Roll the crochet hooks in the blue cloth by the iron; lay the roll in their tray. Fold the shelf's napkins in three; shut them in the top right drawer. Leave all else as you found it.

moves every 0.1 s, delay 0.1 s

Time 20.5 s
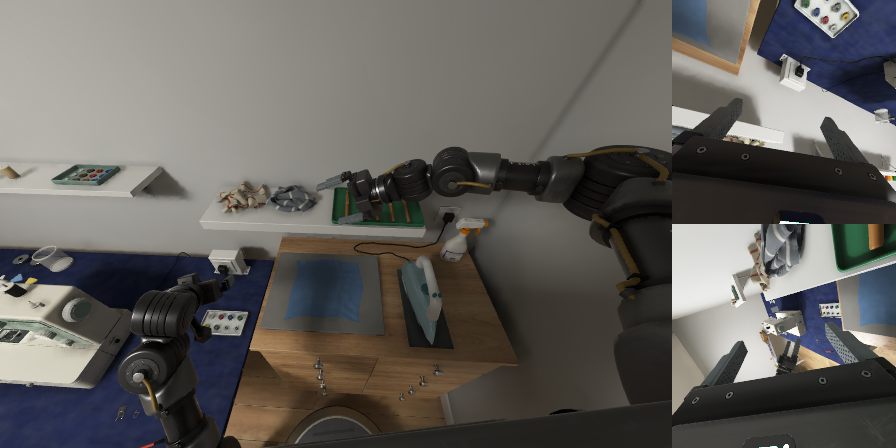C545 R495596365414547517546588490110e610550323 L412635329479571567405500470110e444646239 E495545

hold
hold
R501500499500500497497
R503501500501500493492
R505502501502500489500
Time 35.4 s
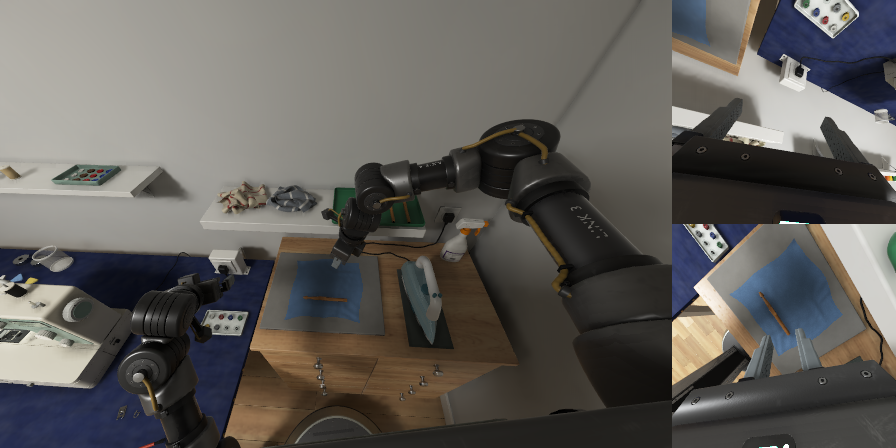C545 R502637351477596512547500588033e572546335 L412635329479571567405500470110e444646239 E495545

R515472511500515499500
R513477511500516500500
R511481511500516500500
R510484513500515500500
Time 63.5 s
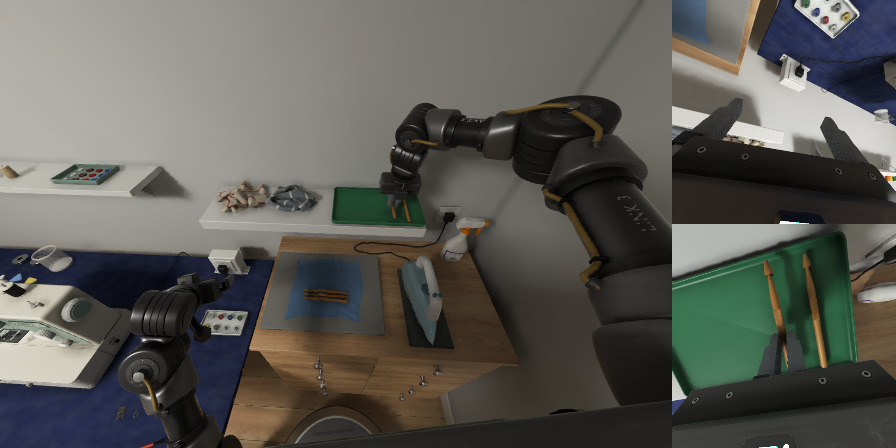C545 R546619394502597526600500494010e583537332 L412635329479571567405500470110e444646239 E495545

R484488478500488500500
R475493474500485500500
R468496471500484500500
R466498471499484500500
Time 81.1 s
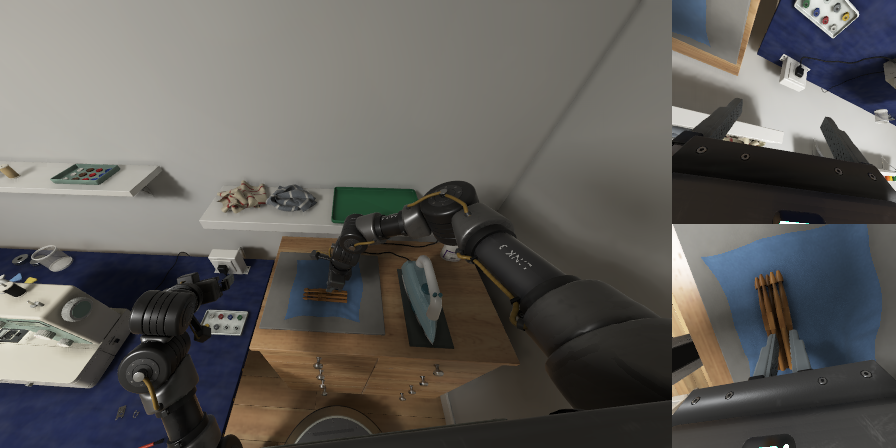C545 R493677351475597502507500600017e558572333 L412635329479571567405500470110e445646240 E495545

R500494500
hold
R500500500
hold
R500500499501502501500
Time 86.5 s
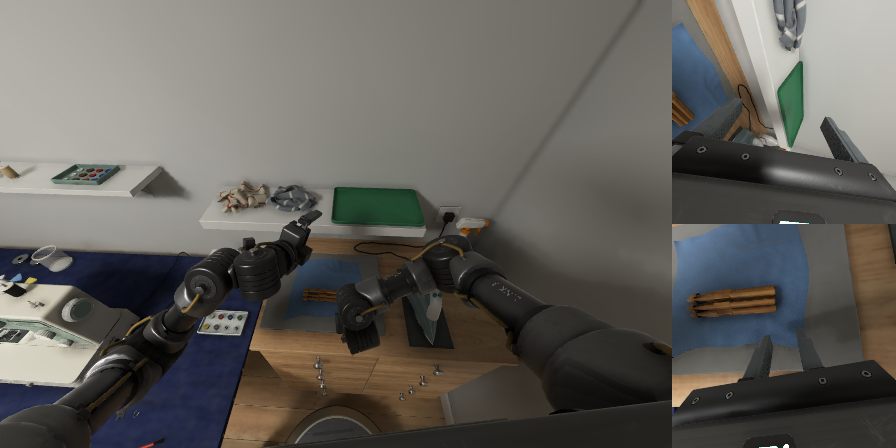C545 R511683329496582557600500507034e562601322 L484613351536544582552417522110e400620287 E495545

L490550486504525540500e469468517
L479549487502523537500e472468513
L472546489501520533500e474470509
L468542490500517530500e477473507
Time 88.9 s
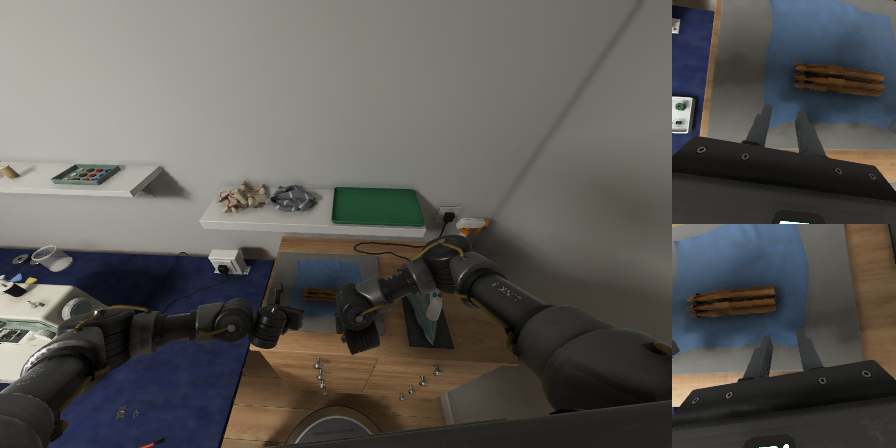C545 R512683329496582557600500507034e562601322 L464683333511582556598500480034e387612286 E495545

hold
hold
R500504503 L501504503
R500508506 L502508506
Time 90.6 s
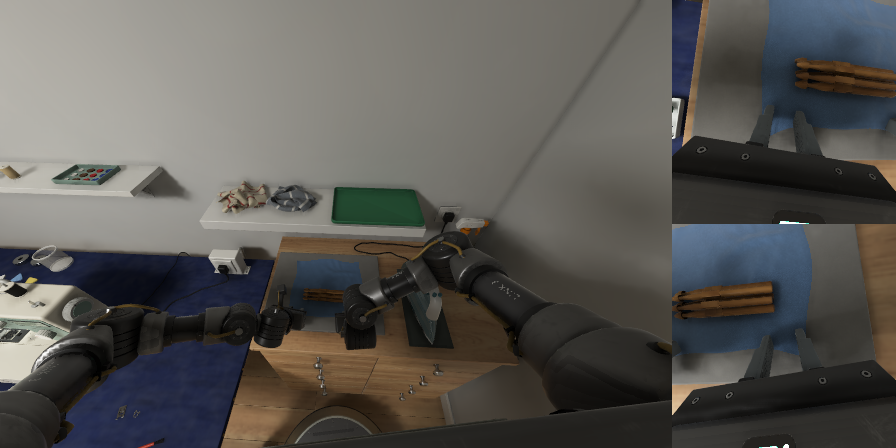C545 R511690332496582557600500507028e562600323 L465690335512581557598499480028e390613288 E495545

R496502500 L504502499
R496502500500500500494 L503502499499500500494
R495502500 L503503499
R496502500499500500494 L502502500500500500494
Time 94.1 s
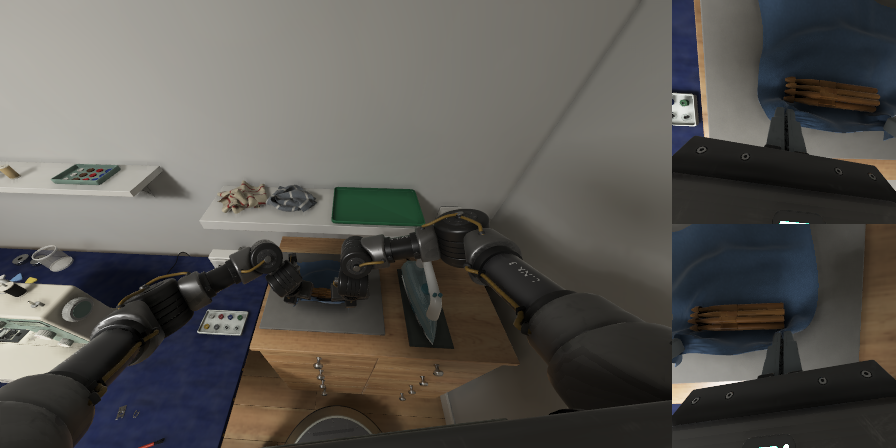C545 R509680341498596527600500508002e566588329 L469680344506596526598500480002e409611300 E495545

R500501512492500499500 L500501511491500502500e516484517
R500502512491500500500 L501502512492500502500e518483516
R501503512491500500500 L501503512492500502500e519483515
R501504512492500499500 L501503512492500501500e519483514
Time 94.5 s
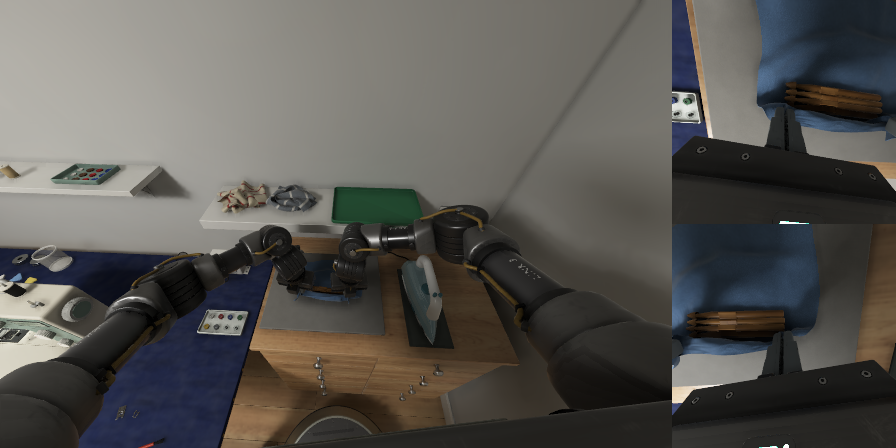C545 R509680347499599513600500508002e564585329 L469681350502599513598500480002e418602309 E495545

R501505511493500499500 L501504511493500501500e520483513
R500505509495500500500 L500505509495500501500
R500504507496500500500 L500504507496500501500
R500502503 L500502504
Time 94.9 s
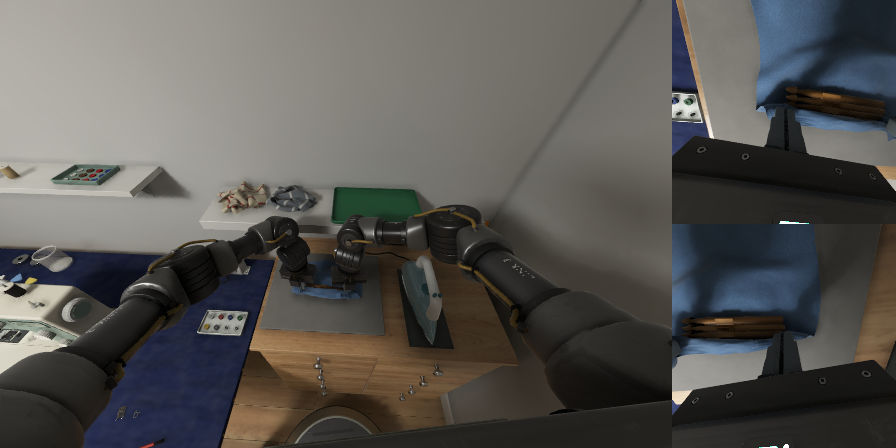C545 R509683351500600504600500508002e560585329 L469683354501600504598500481002e425597312 E495545

hold
hold
hold
hold
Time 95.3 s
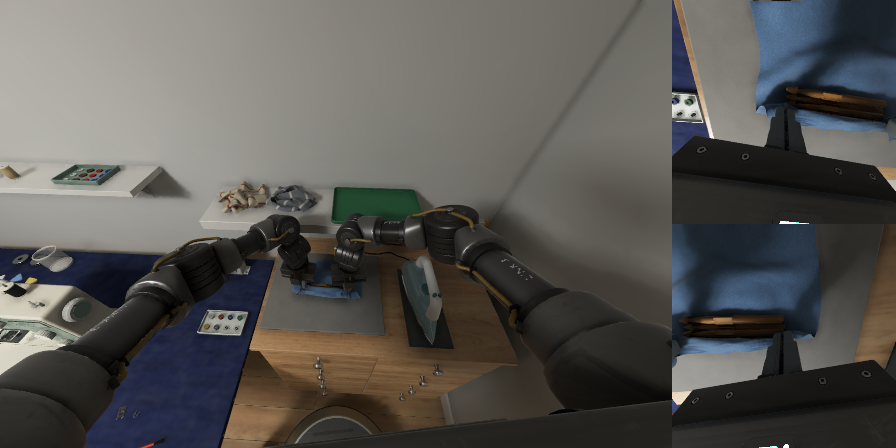C545 R509683351500600504600500508002e560585329 L469683354501600504598500480002e426597313 E495545

R500501502 L500501502
R500502504 L500501504
R500502505 L501502507501500500500
R501502506501500500500 L501502509
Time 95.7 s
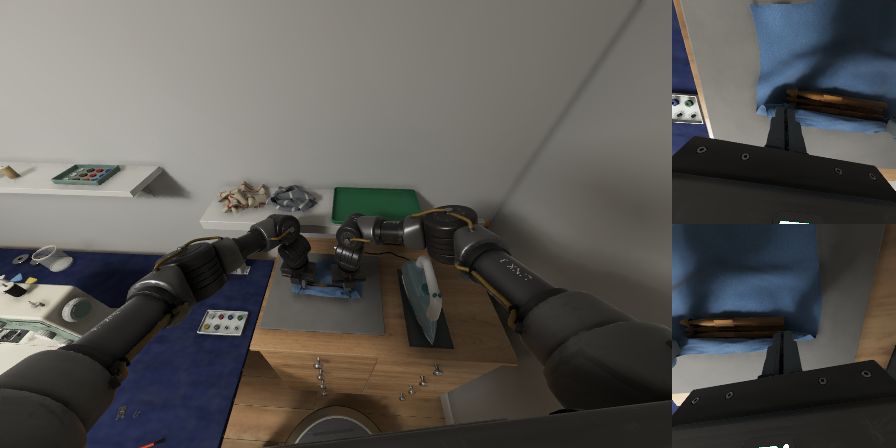C545 R509683352500600504600500508002e559586329 L469683355501600504598500480002e427596313 E495545

R501502508502500500500 L501502510501500500500
R501503509 L501502510502500500500
R501503509 L501503510
R500503509501500500500 L500503510
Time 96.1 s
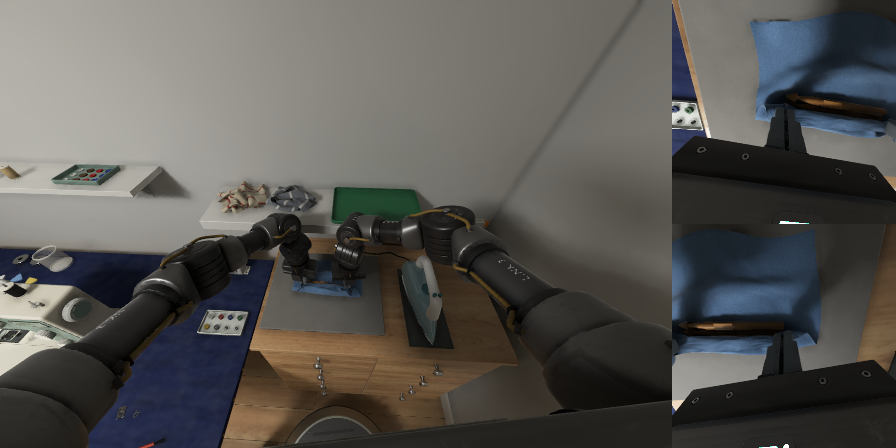C545 R510684356500600505600500508002e558586329 L470684359501600506598500481002e430595314 E495545

R500502508 L500502508501500500500
R500502506501500500500 L500501506
L500501503
hold
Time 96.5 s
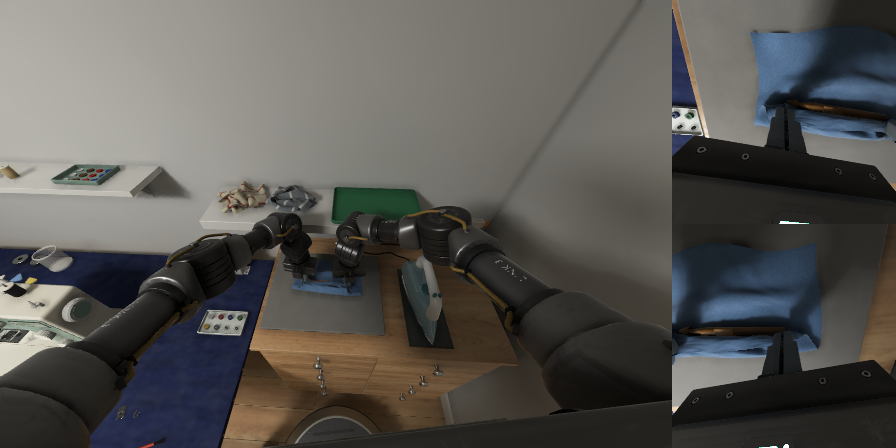C545 R510685359500600506600500508002e556586329 L470685363501600507598500481002e433595314 E495545

hold
hold
hold
hold
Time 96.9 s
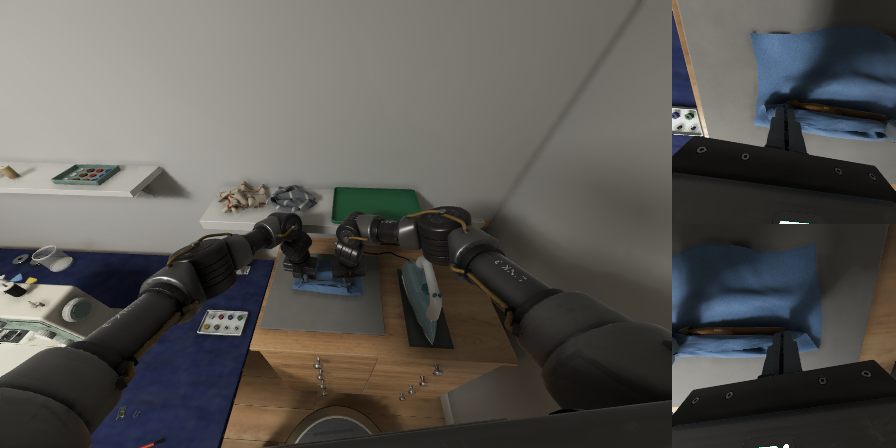C545 R510685359500600507600500508002e556586329 L470685363501600507598500481002e433595314 E495545

hold
hold
hold
hold
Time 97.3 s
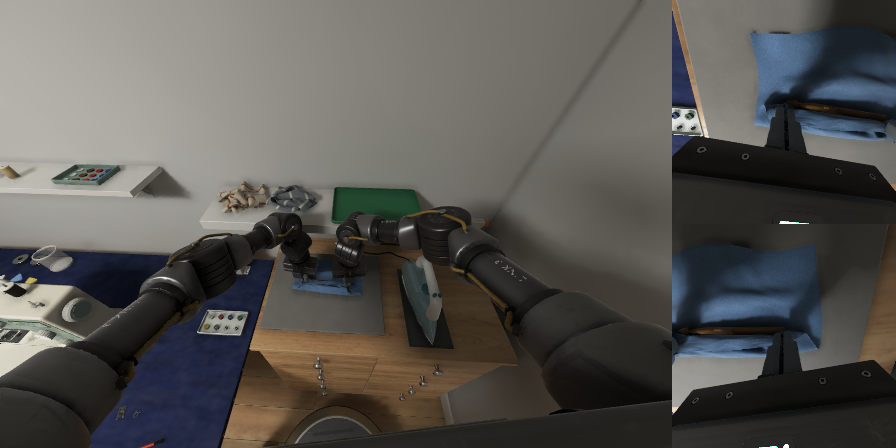C545 R510685359500600507600500508002e556586329 L470685363501600507598500481002e433595314 E495545

hold
hold
hold
hold
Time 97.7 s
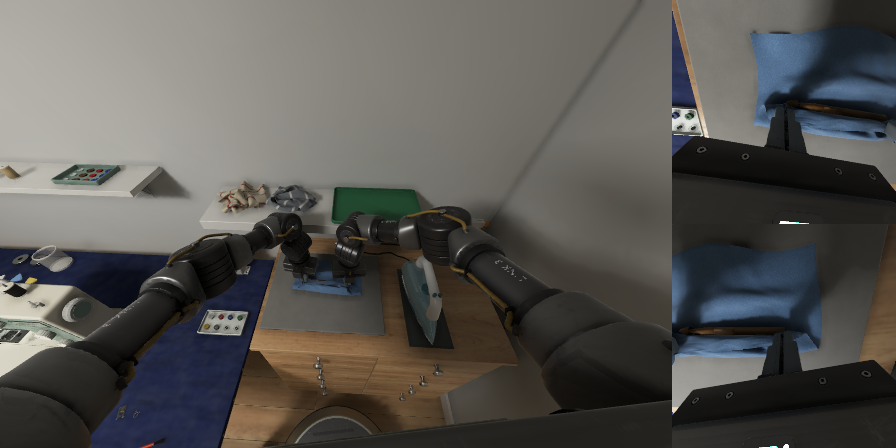C545 R510685359500600507600500508002e556586329 L470685363501600507598500481002e433595314 E495545

hold
R500500500500500500515 L500500499500500500515
hold
L500500500
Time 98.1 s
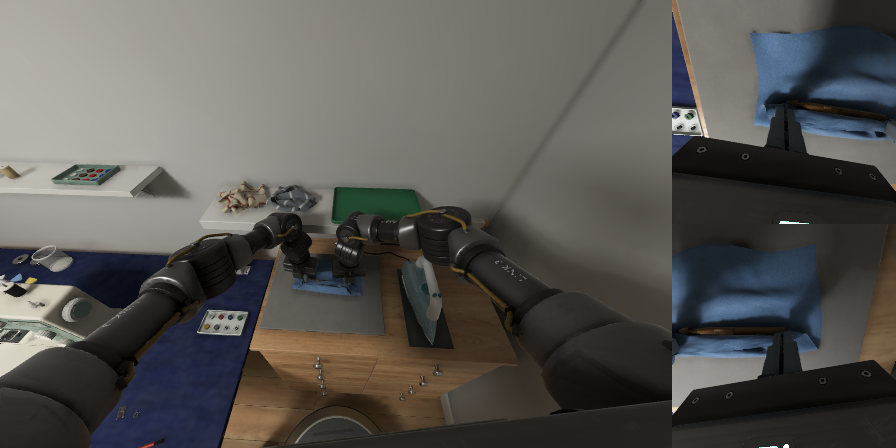C545 R510685359500600507600500508007e556586329 L470685362501600507598500481014e433595314 E495545

hold
hold
hold
R500499503502500501500 L500499503502500499500
R501497507504500501506 L501497507504500499506
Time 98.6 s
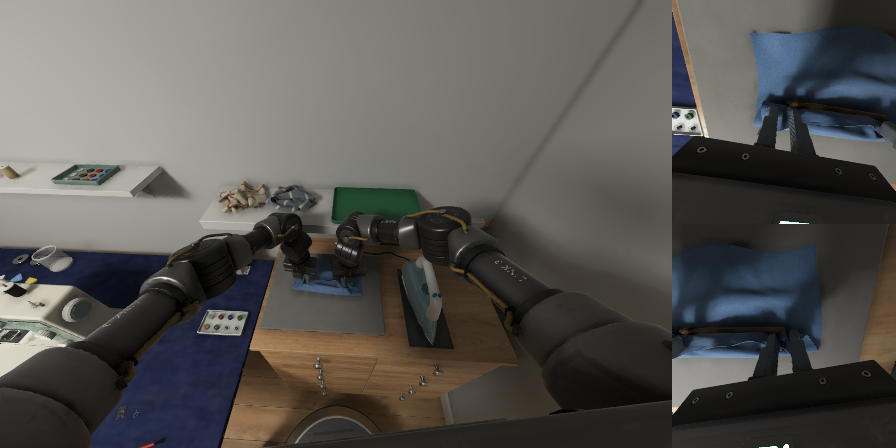C545 R510685359499600508600500508017e557586329 L470685363502600508598500481017e433595314 E495545

R501496511507500501500 L500496510506500499500
R500494512508500500510 L501494512508501499510
R501492512509500500500 L501492512510500498500
R500489511510500501500 L501490511510500497500
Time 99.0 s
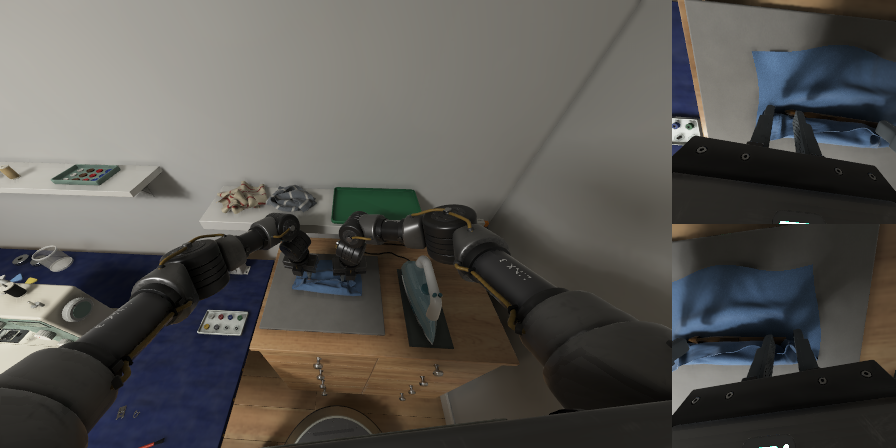C545 R510683364499598518600500508027e559585330 L470683368503598518598500480027e427595314 E495545

R501488509511500501500 L500488509510500498500
R500487506511500501503 L500487507510500498503
R501484505511500501500 L501483505511500498500
R500478501511501501500 L500477501511500498500
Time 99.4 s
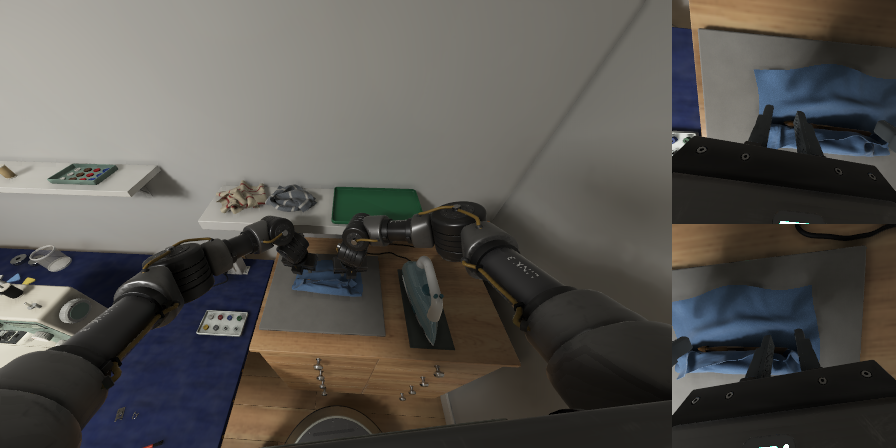C546 R510681364498596529600499508030e563584327 L471681368506596528598500480030e421596309 E495545

R500473498510501502500 L500473497510499497500
R499469495510501503500 L500469495510499497500
hold
R500468488 L500468488506499497500
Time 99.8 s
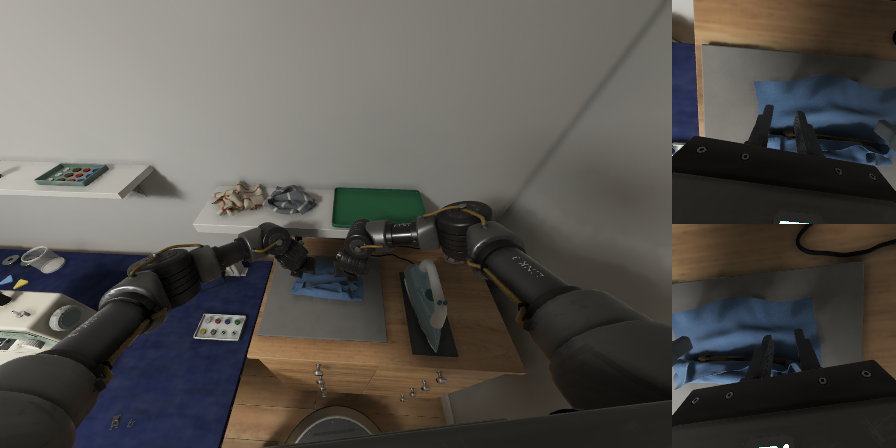C547 R511681355498593537600499508030e568583314 L472681359506593536598502479030e414598293 E495545

R501468485504501502500
hold
hold
R498483475504498502500 L516478469506505498500
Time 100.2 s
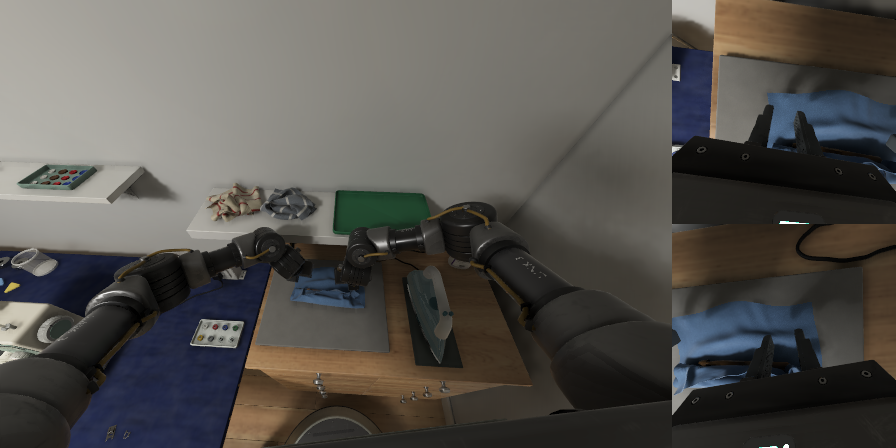C549 R514682346501592538600496508030e571583304 L467682352501593537599505485030e412598283 E495545

hold
hold
hold
hold
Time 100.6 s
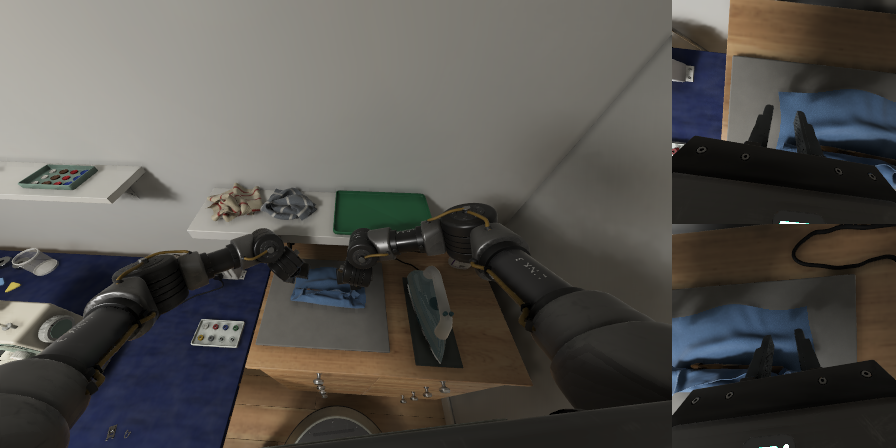C549 R513682347500592538599496509030e570584304 L462683353497592539599509486030e409599282 E495545

R491483477 L537478470
R492484481
R493485485 L546479471
R496487490
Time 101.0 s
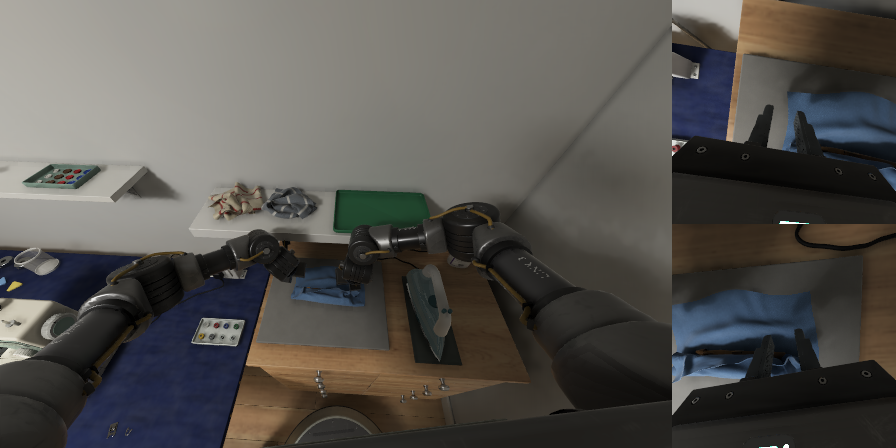C548 R513681347498594534600498509030e572584308 L461682356497591541599508489030e408599286 E495545

R495489492 L538481479
R498492496 L529482487
L515485497
hold
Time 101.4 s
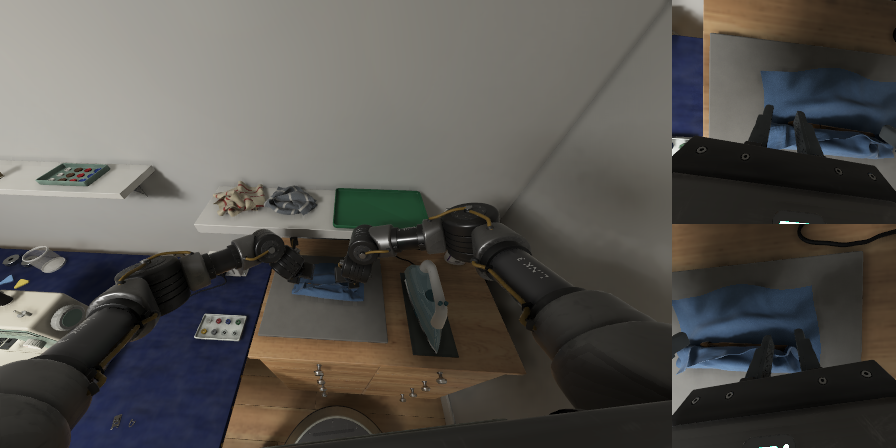C546 R511679355496592538600500510030e571584319 L470681359508593537598499482030e411600297 E495545

hold
hold
hold
hold
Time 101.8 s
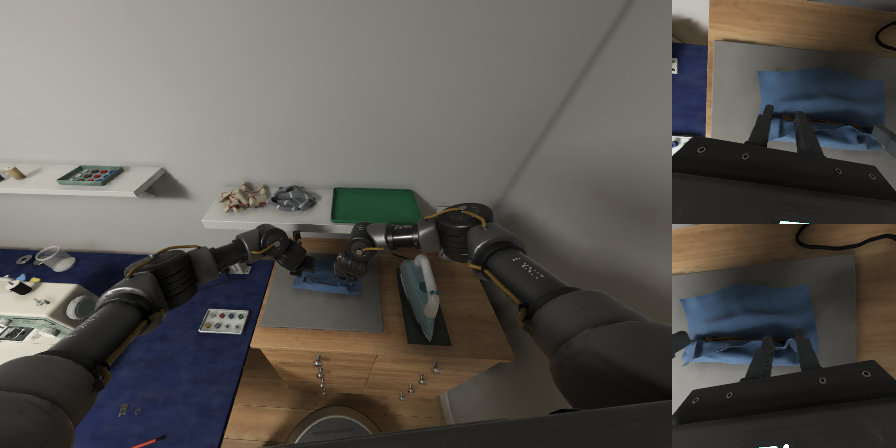C545 R510678367496591542600500509030e566585331 L470677372506590542598503481030e413598312 E495545

L499503505500500500500
R500499498500500500500 L498503501495500501500 B499500500
hold
hold
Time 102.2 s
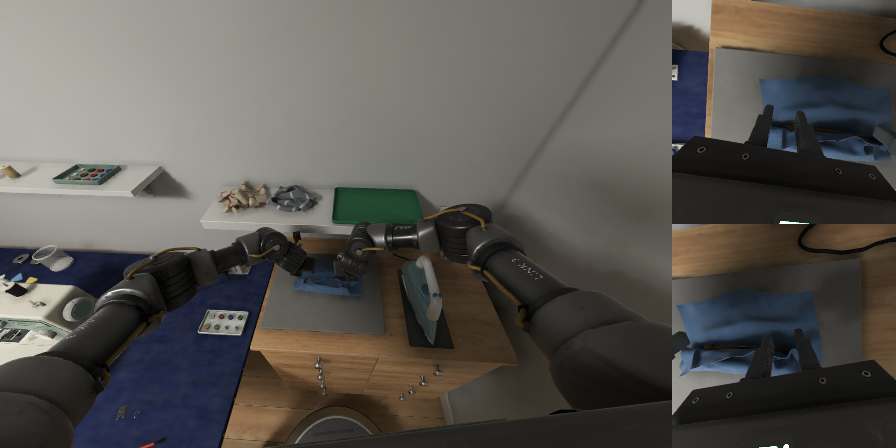C545 R510679367496591542600500509030e567585331 L470678373506590544598503481030e414599312 E495545

hold
hold
R499498498 L499502498
R500496494 L499501494
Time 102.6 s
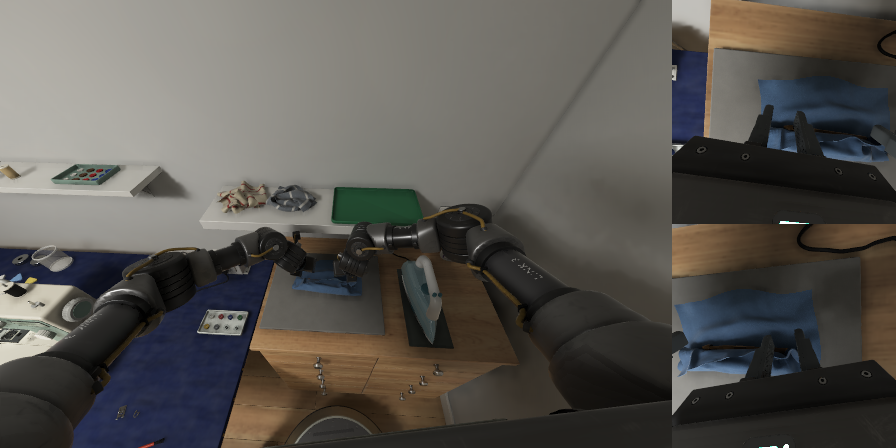C545 R510680366496591541600500509030e567585329 L470678371506589545598503481030e412599309 E495545

R500498492 L500499491
R500499490 L500499489
R499500488 L499500488
R499499488 L499500488
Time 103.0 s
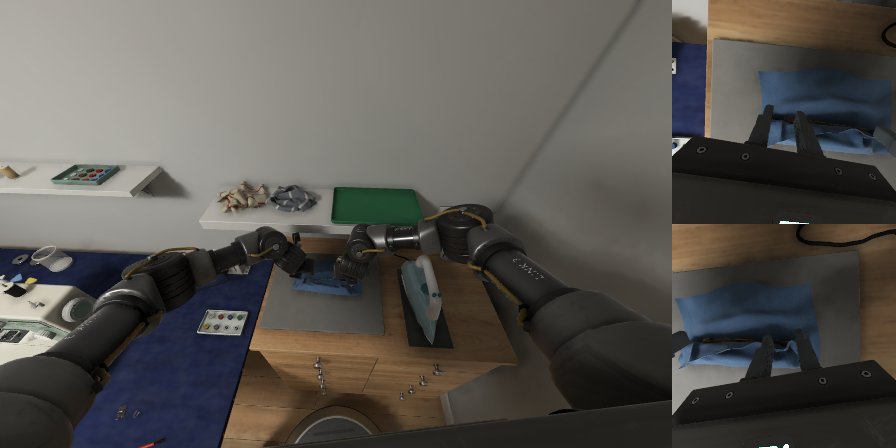C545 R510679362496591541600500509030e567585329 L469678367506591542598503481030e411599309 E495545

R499499490 L499499490
R500499493 L500499493
R500500496
L500500499
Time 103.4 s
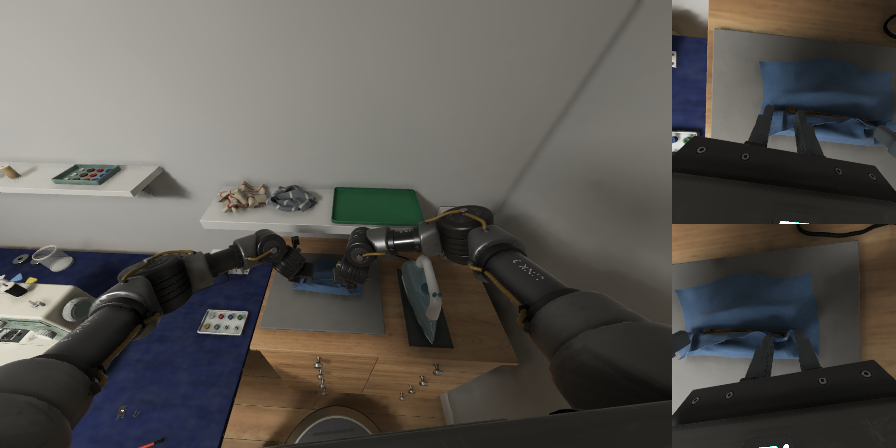C545 R510679359496591541600500509030e568586329 L470678364506591542598502481030e410600308 E495545

R500500500
hold
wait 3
R500501500 L501501500
hold
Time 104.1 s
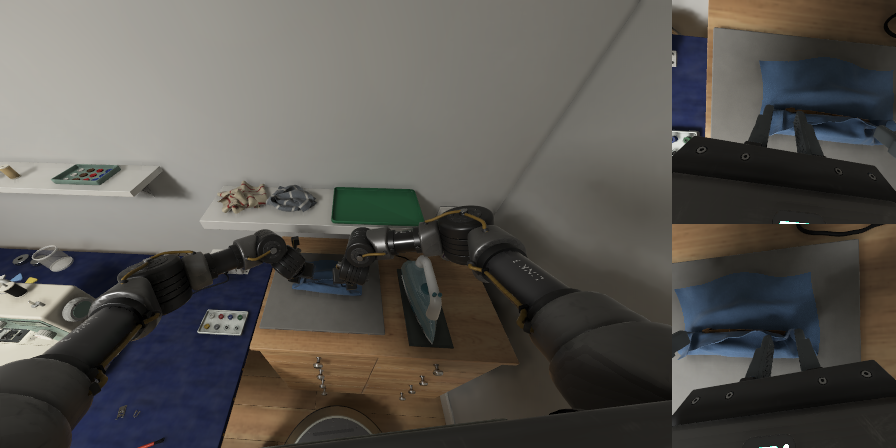C545 R509679359496591541600500509030e567586329 L469678364506591541598502481030e410600308 E495545

hold
hold
R500500497501501500504 L501500496501500499504
R499500494502502500509 L502500493502499499509
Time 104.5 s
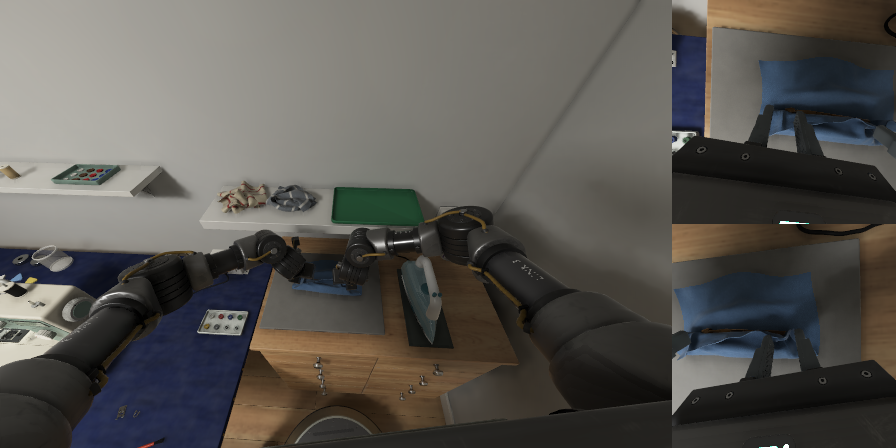C545 R509679359496591541600500509030e567586329 L470678364506591541598502481030e410600308 E495545

R498500491504503500500 L502501489503498499500
R497499489505504500506 L502501487504497498506
R498500487505504500500 L501502486505497498500
R498500487505504501500 L501502486505497498500
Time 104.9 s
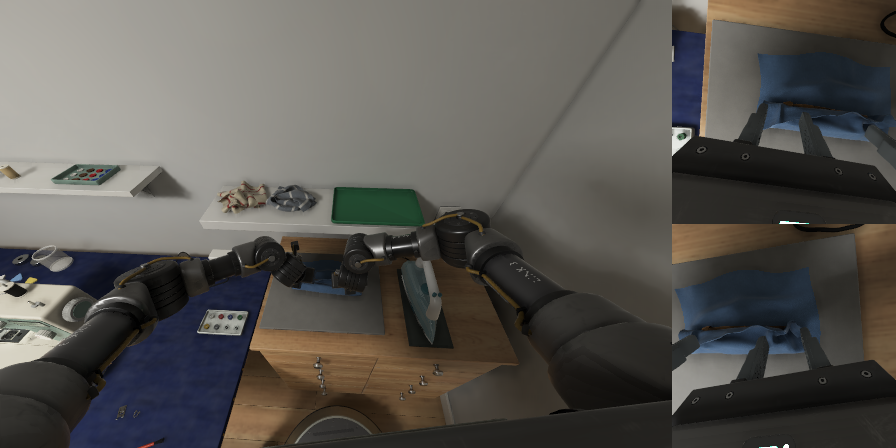C545 R509679356498589546600499505045e566588328 L470679360506589545599501484045e407602305 E495545

R498502485505503501500 L500503484505498498500
R499502485505501500504 L500503484505499499504
R499504485505500500500 L500505486505500499500
R500506488505500500500 L500506489504500499500
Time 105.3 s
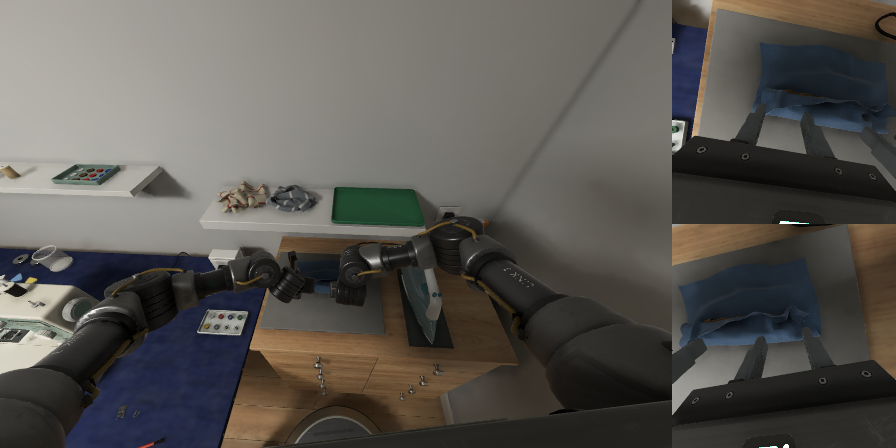C545 R508680349499585553600500501049e564593326 L471680353507585553599500487049e402606301 E495545

R500510495504500500500 L499509495504500500500
R500512502503500500500 L500511501503500500500
R501509507 L500509507
R500503511 L501504511
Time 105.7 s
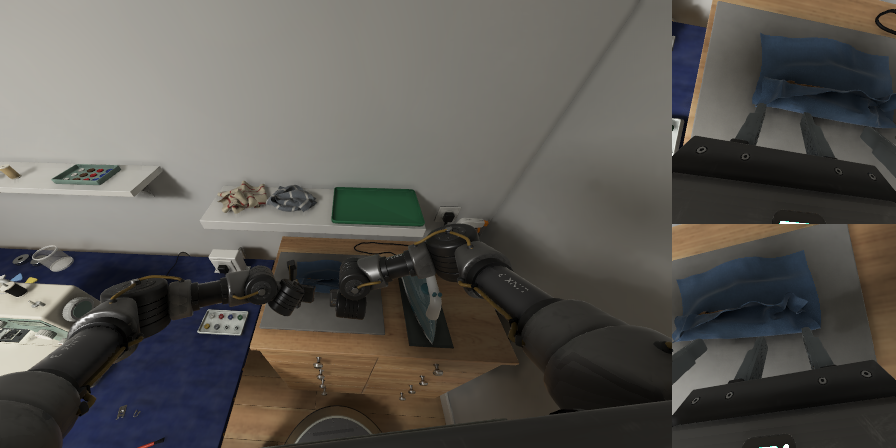C545 R508684347499582557600500501049e563596325 L470683352507582556599500487049e401607300 E495545

R501500515 L501500514
R501500516 L501499516
R501500517 L501500518
R501500517e496492503 L501501518501500500500
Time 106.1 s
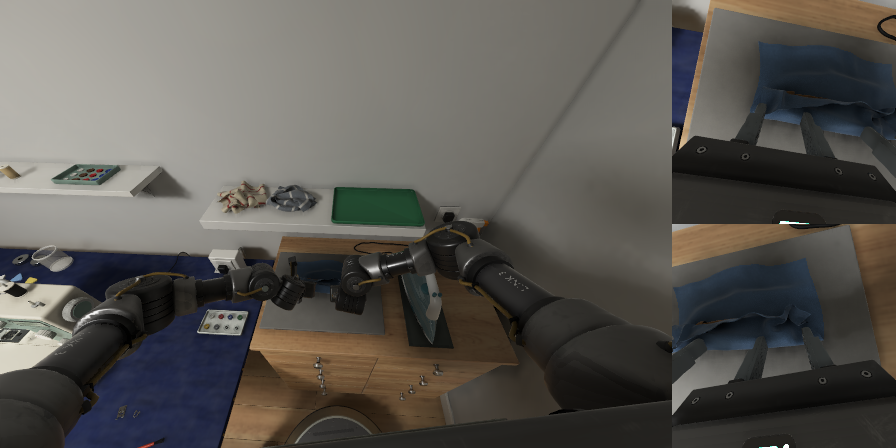C545 R508685354499582557600500501049e564593326 L471684358507582557599500487049e404606302 E495545

R501500517501500500500 L501501517
R501501516502500500500 L501501516502500499500
R501502516503500500500 L501502515503500499500
R501503516503500500500 L501502515503500500500
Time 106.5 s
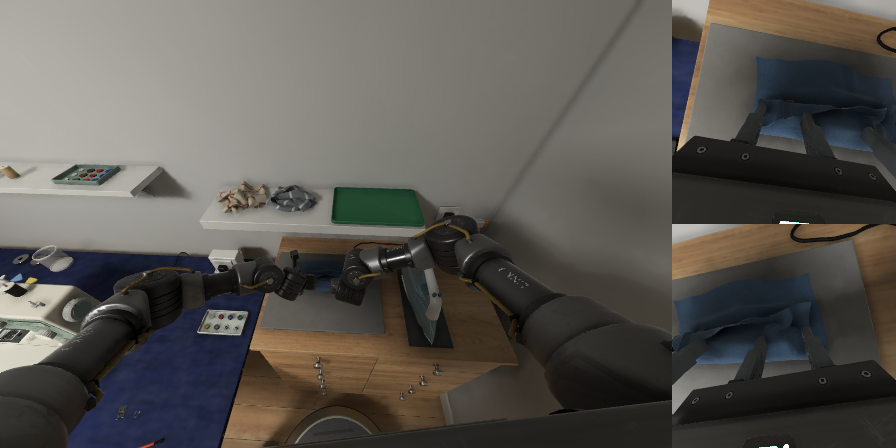C545 R509685360499581558600500501049e563591327 L471685364508581558599500487049e406605303 E495545

R501504515503500500500 L501504515503500500500
R502505513504500500500 L501505514504500499500
R501505511504500500500 L501505511504500499500
R500504507503500500500 L500504507503500500500
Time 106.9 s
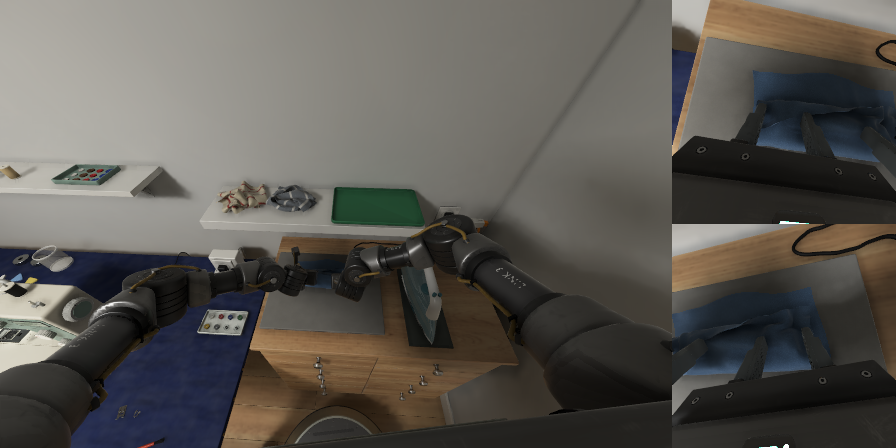C545 R509687366500578562600500501049e562591327 L472687371509578562599500487049e409605304 E495545

R500502504 L500503503
R500501501
hold
hold
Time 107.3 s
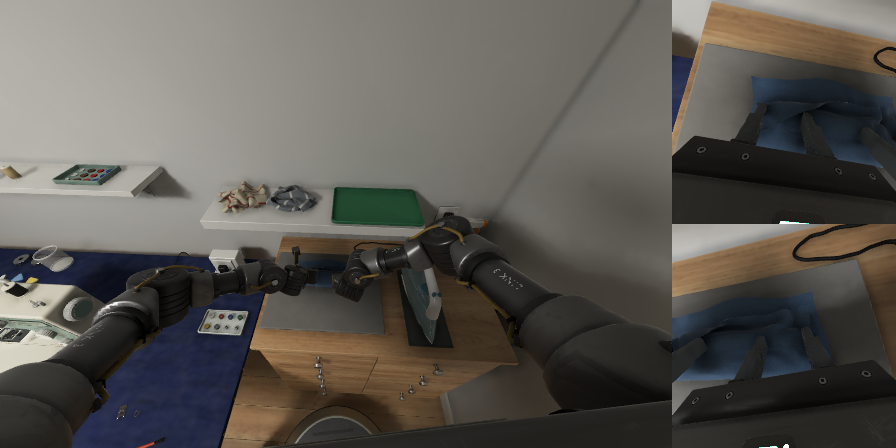C545 R509688368500577564600500501049e561592327 L472687373509576564599500487049e410605305 E495545

hold
R500501500 L499502498
R500501499 L499502497
R500501497 L499502495
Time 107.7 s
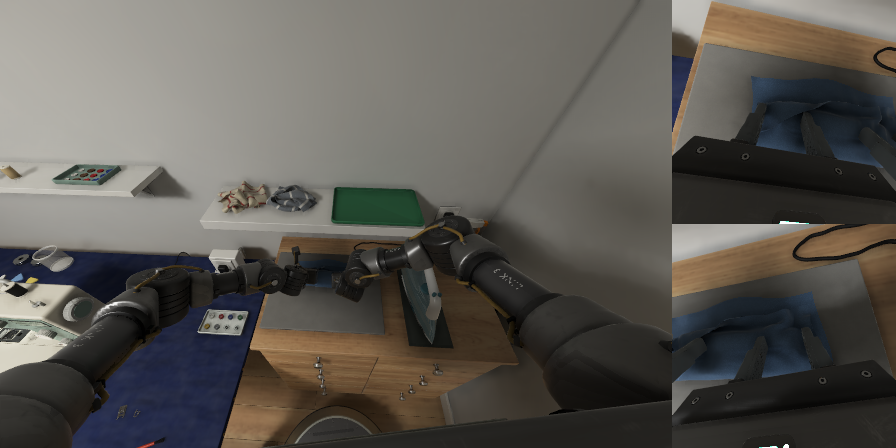C545 R509688368499577564600500501049e561592327 L472687373509576564599500487049e410605305 E495545

R500501496 L500501493
R500500496 L500499492
R500499495 L499499492
R499499495 L499499491
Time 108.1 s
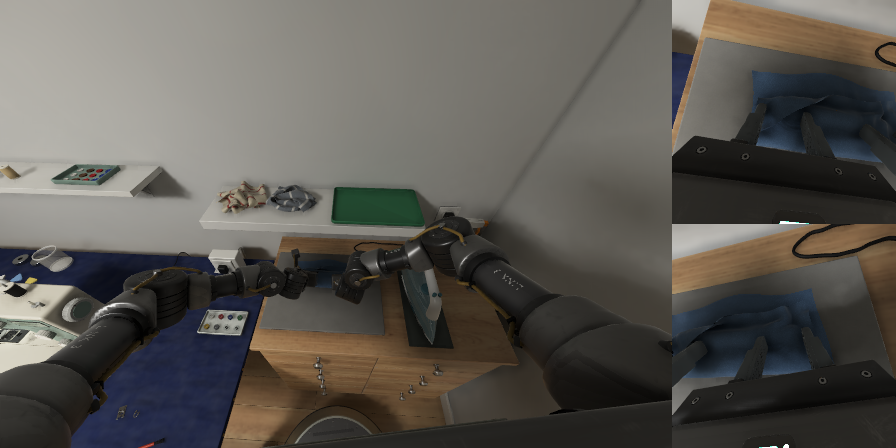C545 R509688366500577564600500501049e561592326 L472687369509577564599500487049e408606304 E495545

R499500495 L500500492
R499500496 L500500493
R500501496 L499500493
R500501496 L499500493
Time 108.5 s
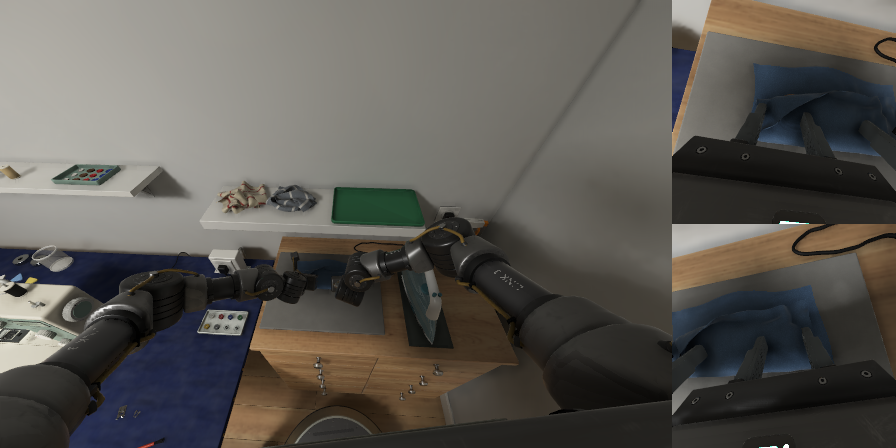C545 R509688365500577564600500501049e561593326 L471687366508577564599500487049e406606303 E495545

L500500495
R500500498
hold
hold
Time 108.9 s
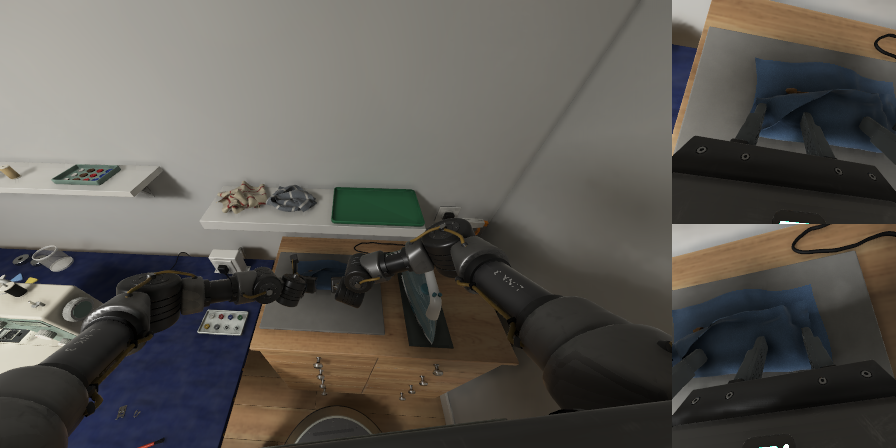C545 R509688364500577564600500501049e562593326 L471687365508577564599500487049e406606302 E495545

L500500500
hold
L499499500
L497498501
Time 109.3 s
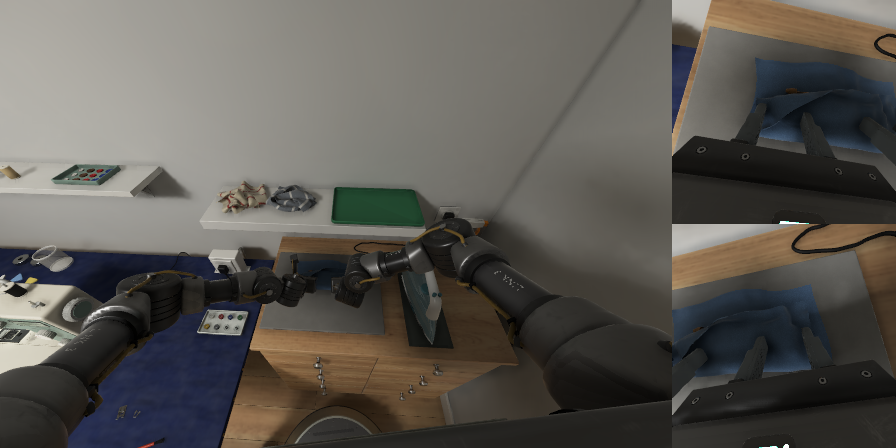C545 R509688364500577564600500501049e562593326 L471687365509577564599500487049e406606302 E495545

L495497503
L494497504
L492498505
L491500505
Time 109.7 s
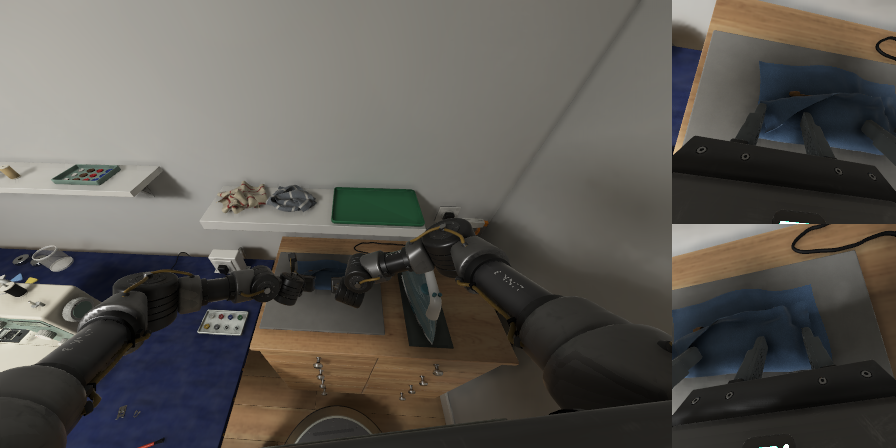C545 R509688364500577564600500501049e562593326 L469687366509577564599500487049e405605302 E495545

L491500506
L491500506
L492500507
L492501507
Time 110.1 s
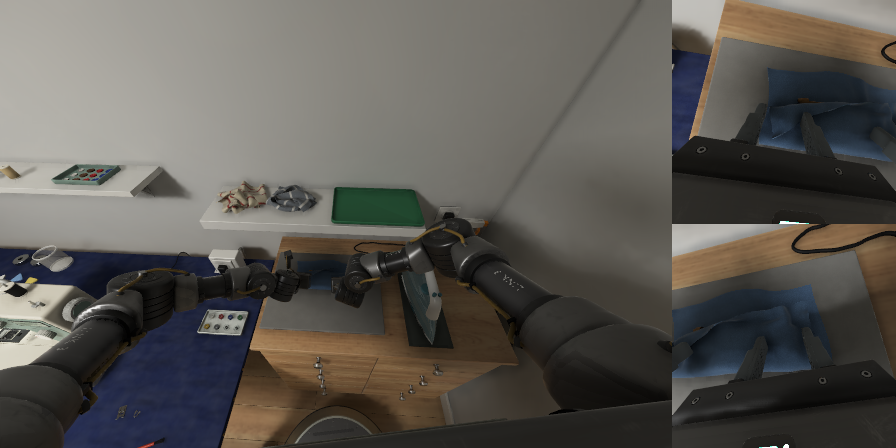C545 R509688364500577564600500501049e562593326 L465686368508577564599500487049e402604303 E495545

L493500507501500500500
L493500507
L493501507
L492501508
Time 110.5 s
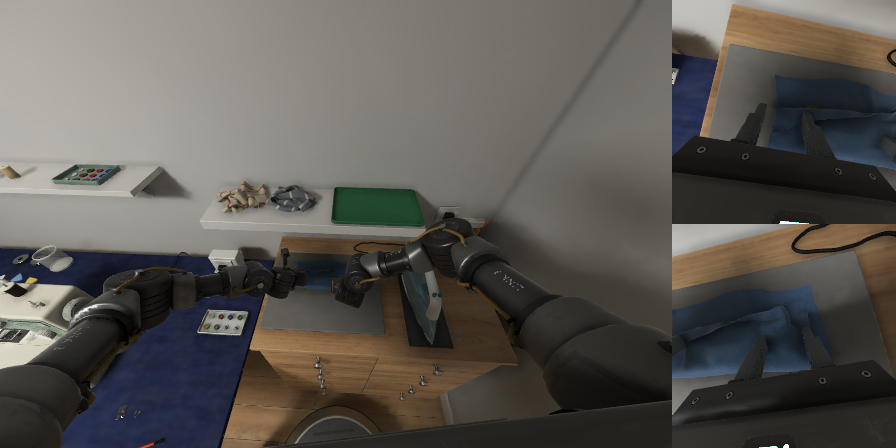C545 R509688364500577564600500501049e562593326 L463687371509576564599500487049e402603303 E495545

L493501508501500500500
L493501508
L493501508501500500500
L494500509501500499500
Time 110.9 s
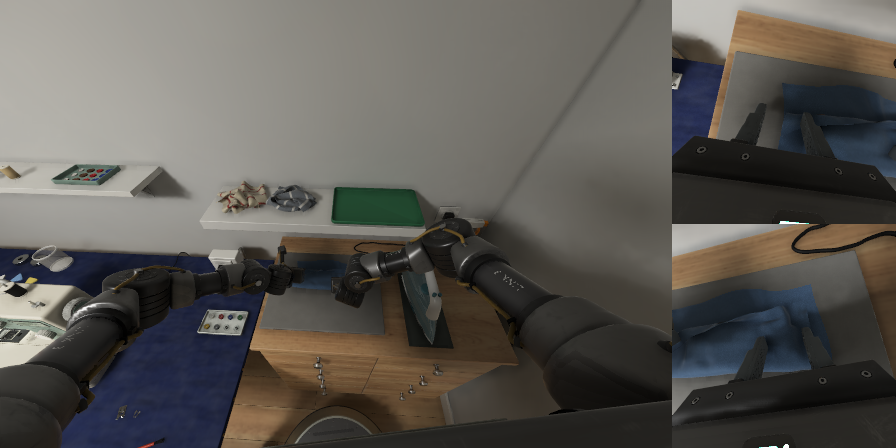C545 R509688364500577564600500501049e562593326 L459687375509576565599500487049e401603303 E495545

L494501509
L495501509502500500500
L495501509
L496500508
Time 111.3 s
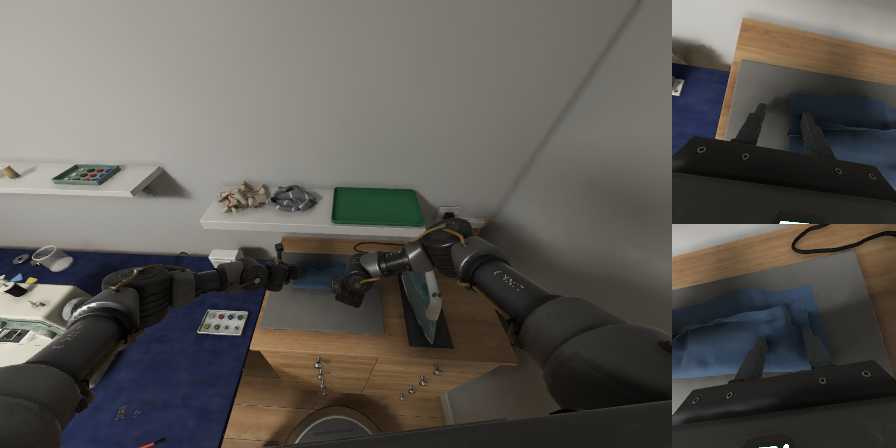C545 R509688364500577564600500501049e562593326 L457688378509574566599500487049e402603303 E495545

L496500508501500500500
L498500506
L498501504501500500500
hold
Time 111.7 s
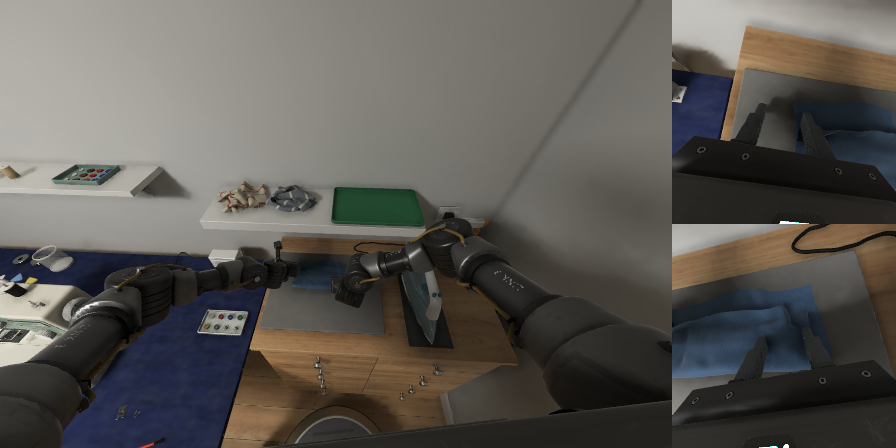C545 R509688364500577564600500501049e562593326 L455688382509573567599500487049e403603304 E495545

L500500500
hold
hold
R501498502501500500497 L503500502501500499497
